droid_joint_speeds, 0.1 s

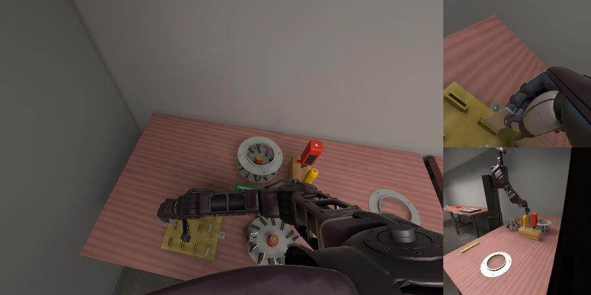R joints 30 16 -84 87 23 -40 15, 336 106 76, 0 0 -100, 42 91 0, 0, tips 13 33 104, 20 45 105, 5 44 105, -8 34 54, -18 33 49. Torso joints 908. Base. Head -14 56. Camera 119 -18 797, 54 -13 -83, -23 -97 0

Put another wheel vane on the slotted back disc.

[0.00, 0.01, 0.01, 0.04, -0.01, -0.03, 0.01, 1.00, 0.000, 0.000, 0.000, -0.003, -0.011, 0.001, 0.000, 0.000, 0.000, 0.000, 0.000, 0.000, -0.001, 0.000, -0.011, 0.000, 0.000, 0.000, 0.00, 0.00, 0.00]
